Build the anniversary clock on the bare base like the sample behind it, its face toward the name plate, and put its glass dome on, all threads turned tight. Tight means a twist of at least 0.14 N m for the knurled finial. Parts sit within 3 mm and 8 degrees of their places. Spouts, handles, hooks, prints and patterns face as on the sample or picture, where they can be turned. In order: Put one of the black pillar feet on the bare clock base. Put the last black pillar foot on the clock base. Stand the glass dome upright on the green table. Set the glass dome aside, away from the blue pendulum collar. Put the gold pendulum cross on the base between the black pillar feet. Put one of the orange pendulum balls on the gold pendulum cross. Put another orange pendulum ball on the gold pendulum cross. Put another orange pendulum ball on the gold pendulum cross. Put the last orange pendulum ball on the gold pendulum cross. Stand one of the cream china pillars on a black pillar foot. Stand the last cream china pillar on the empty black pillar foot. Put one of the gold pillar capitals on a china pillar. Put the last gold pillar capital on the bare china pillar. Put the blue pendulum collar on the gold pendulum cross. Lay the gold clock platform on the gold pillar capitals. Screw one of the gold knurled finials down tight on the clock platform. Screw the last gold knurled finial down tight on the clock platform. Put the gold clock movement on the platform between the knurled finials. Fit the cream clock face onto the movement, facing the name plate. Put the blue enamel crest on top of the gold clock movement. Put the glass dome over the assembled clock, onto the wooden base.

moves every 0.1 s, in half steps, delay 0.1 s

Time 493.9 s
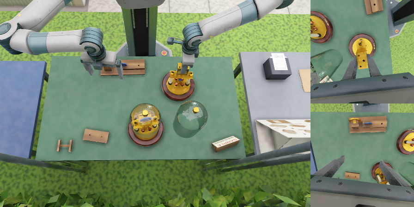C570 R451733369501600501599499488128e371684384 L544745385500600500506500600032e619649415

hold
hold
R500498502
hold
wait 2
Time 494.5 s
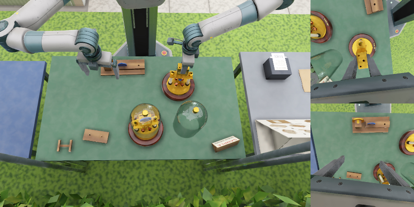C570 R449733369501600501599499488128e367684387 L544745385500600500506500600032e619650415

hold
R503496503 L503496503
hold
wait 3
L499508504
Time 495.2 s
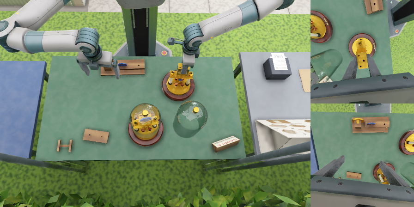C570 R449733369501600501599499488128e368684387 L545745385500600500506500600032e619650415

L497518503500498500500
L497522503
L500518502
L501512502
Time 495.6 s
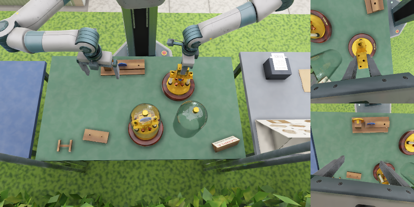C570 R449733369501600501599499488128e368684387 L544748385500600500506500600032e619651414

L501508502
L501506504
L499506504
hold
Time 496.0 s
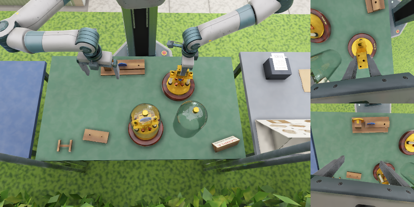C570 R449733369501600501599499488128e368684387 L544751385500600500505500600032e619653413

L500500502
hold
hold
L501500502498500500510
L500500502498500500508
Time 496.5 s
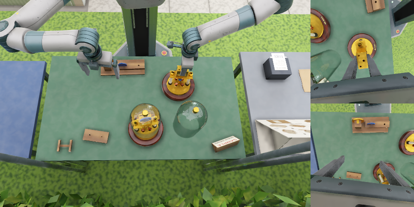C570 R449733369501600501599499488128e368684387 L544751385500600500505500600032e619653413

hold
hold
L501490502
L501478502
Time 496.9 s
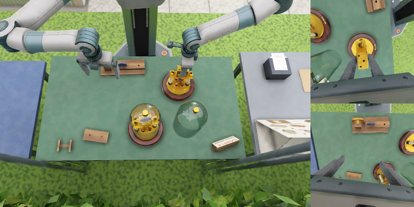C570 R449733369501600501599499488128e368684387 L544751385500600499505501600040e619653413

L499454504e499474510
L497428505e499456518
L482416512500498500500e488448514
L461424523e473452501
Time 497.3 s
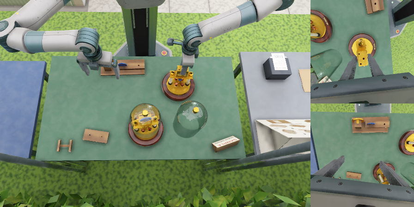C570 R449733369501600501599499488128e368684387 L544745385500600499505501600040e619649415

L437454537e454462480
R500500502 L421486544e438476461
L409514549502498500500e423486447
L401532549
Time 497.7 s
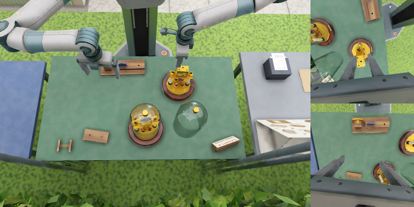C570 R449733369501600501599499488128e368684387 L535735390500600499505501600040e612641413

L394540549500496500482
L391542546
L388542543500496502500
L387544539e374518443
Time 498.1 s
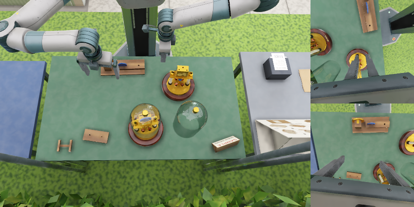C570 R449733369501600501599499488128e368684387 L517742398501600499503501600022e594641402

L385544537501496502500
L386544533
L386542533500496500500
L385542530500496502500
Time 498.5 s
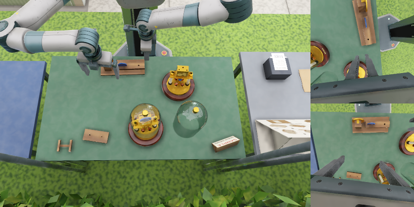C570 R449733369501600501599499488128e368684387 L496750404500600500501500600022e570644392

L385542528500496502500e373536480
L385544528500496502500e373538488
L386544526
L385544528
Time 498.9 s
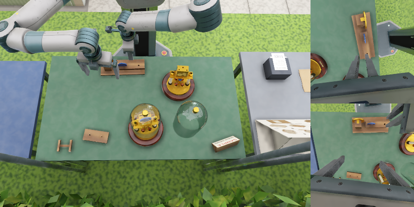C570 R449733369501600501599499488128e368684387 L475758409501600500498500600022e547650388

L386542526500498502500
L387542529e393566506
L398538526500498502500e415586503
L416530522e440594499
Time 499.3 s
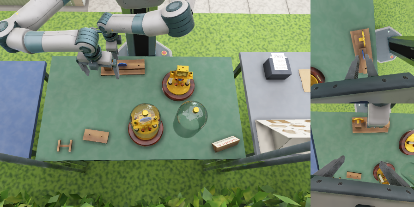C570 R449733369501600501599499488128e368684386 L452767414501600500497500600022e521663388

R503498503 L440522516e463582499
L465512509e480562499
L482506506e490540499
hold
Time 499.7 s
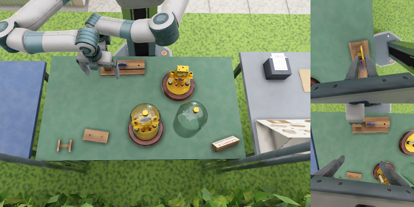C570 R449733369501600501599499488128e368684386 L442771416501600500496500600022e516673388

hold
hold
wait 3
L504498501
hold
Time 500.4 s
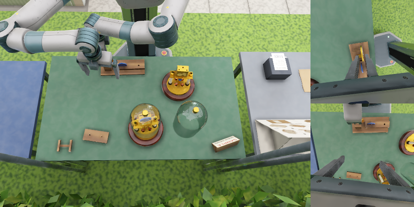C570 R449733369501600501599499488128e368684386 L441771416500600500496500600022e516675388

hold
hold
L501506502
L501514504500498500500
L503524505e500526498
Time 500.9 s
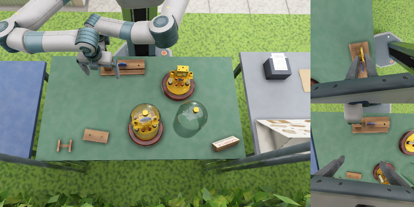C570 R449733369501600501599499488128e368684386 L441771416500600500496500600022e516676388

L503526503e500538498
L503522503e507542496
L502514500e507540496
Le507526498
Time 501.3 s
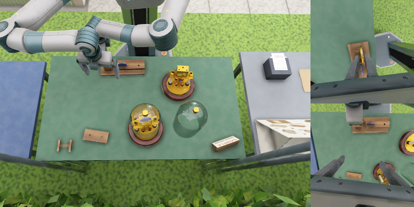C570 R449733369501600501599499488128e368684386 L442776417500600500496500600022e516681388

hold
hold
hold
L501498502498500500478
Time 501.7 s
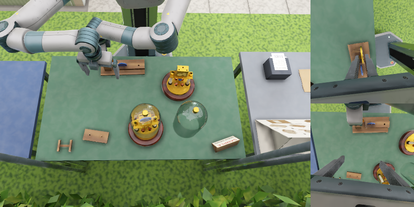C570 R449733369501600501599499488128e368684386 L442777416500600500495500600022e517684388

hold
hold
hold
L501490502
L501478502
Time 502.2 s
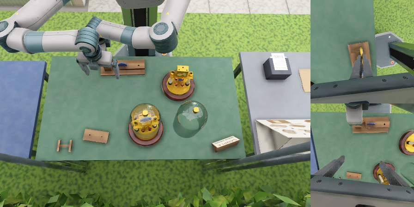C570 R449733369501600501599499488128e368684386 L442777416500600499495501600005e517684388

L505452503
L509422504
L529404507500502500500
L559402513
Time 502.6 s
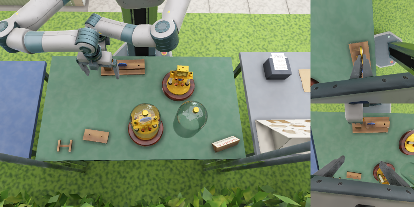C570 R449733369501600501599499488128e368684386 L442770417500600499495501600005e518679387

L589418517
L609438520502502500500
L620456516502504500500
L626466508e615466493
